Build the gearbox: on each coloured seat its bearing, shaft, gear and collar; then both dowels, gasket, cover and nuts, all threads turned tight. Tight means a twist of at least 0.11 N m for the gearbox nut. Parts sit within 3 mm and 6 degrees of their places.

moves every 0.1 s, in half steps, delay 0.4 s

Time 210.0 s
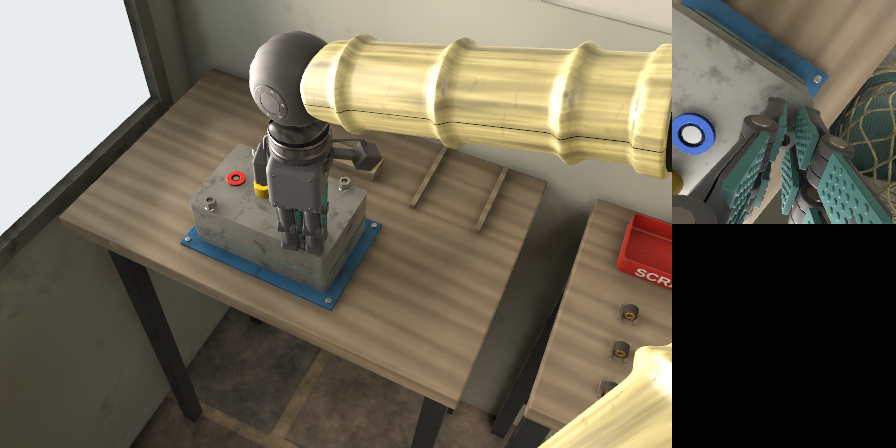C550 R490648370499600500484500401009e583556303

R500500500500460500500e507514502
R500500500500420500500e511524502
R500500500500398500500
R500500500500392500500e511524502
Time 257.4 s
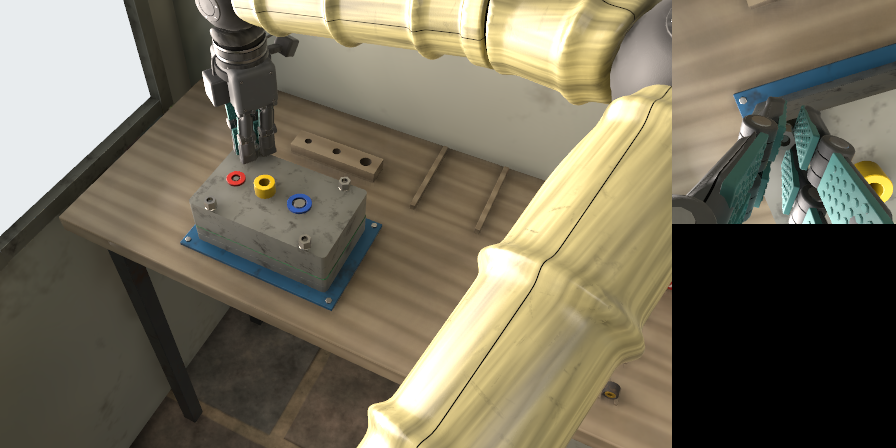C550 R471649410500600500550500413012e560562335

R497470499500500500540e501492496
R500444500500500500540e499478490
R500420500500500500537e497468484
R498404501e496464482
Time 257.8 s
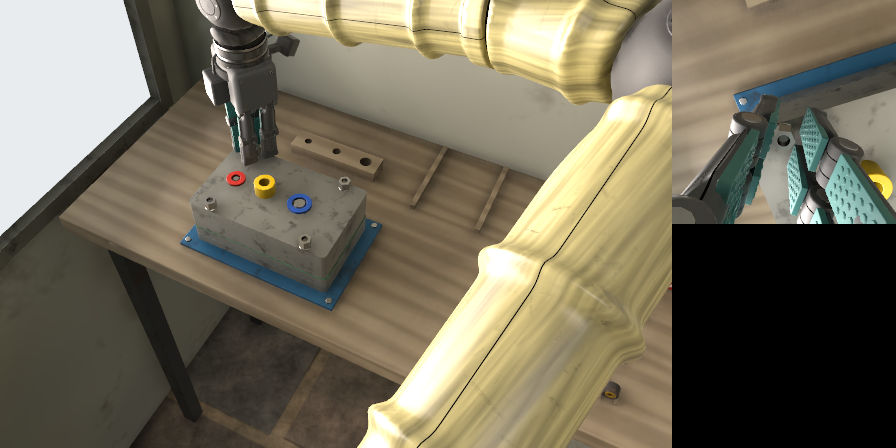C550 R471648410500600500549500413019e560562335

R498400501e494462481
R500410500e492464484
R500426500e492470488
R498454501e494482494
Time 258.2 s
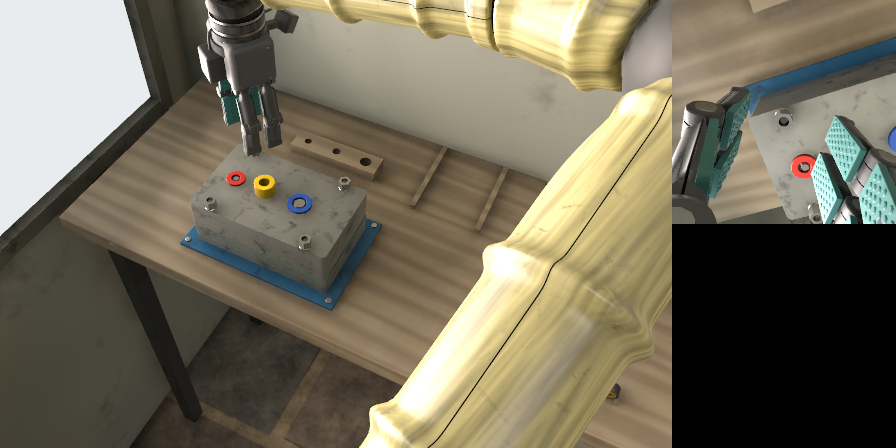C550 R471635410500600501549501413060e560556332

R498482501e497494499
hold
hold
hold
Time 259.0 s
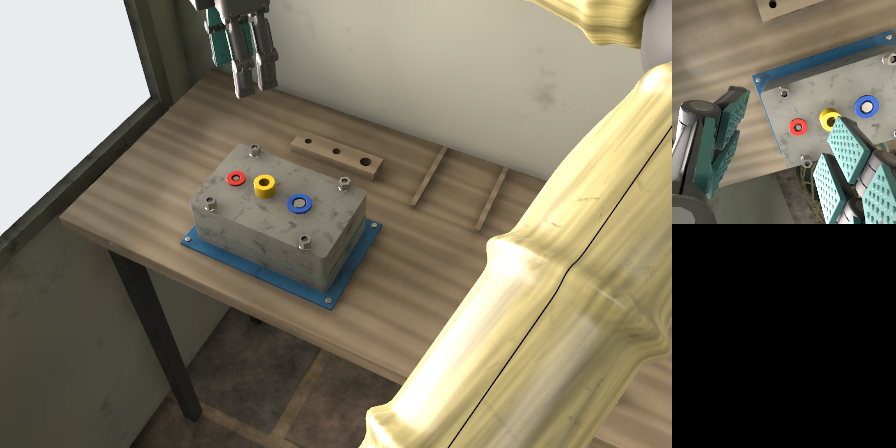C550 R471616410500600500549500413060e559550329

hold
hold
hold
hold
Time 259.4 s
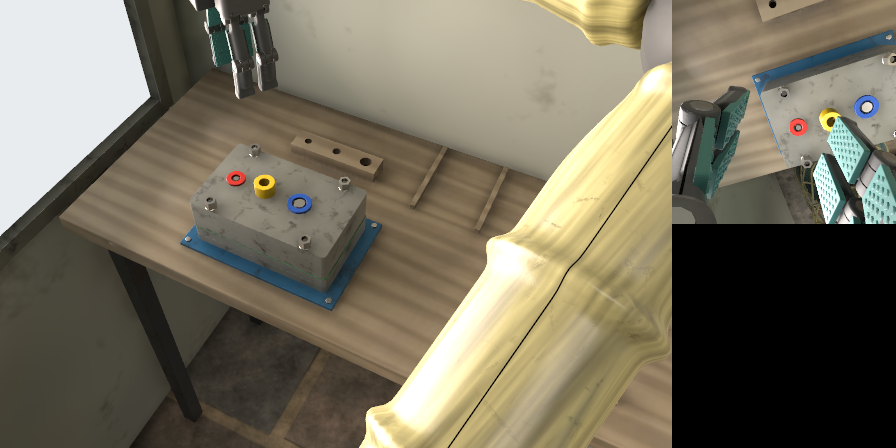C550 R471616410500600500549500413060e559550329

hold
hold
hold
hold
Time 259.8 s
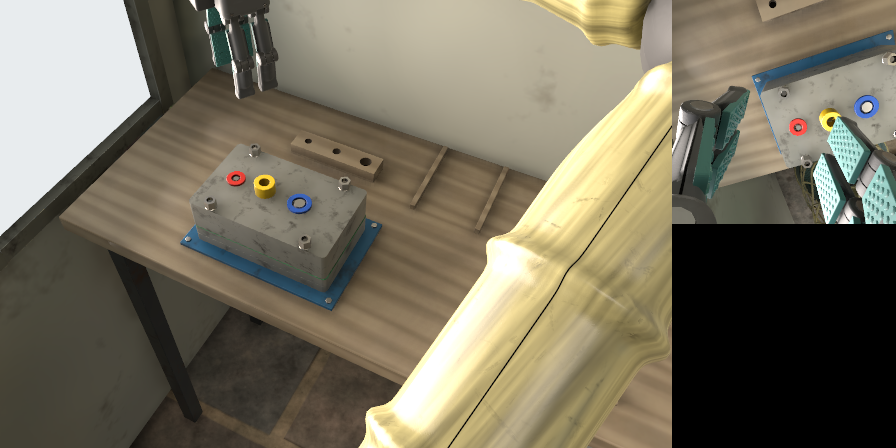C550 R471616410500600500549500413060e559550329

done
